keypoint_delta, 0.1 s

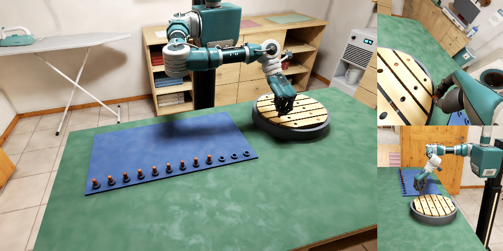R 332 469 690, -1 100 0, 50 0 -87, 4, tips 15 36 124, 23 53 126, 6 57 125, -10 40 61, -21 40 55. Base. Camera 586, -2 61 79, 100 4 0

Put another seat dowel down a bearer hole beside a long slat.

R547500531503501495500501504t500503499i500498500m500499500r500500501l500500500
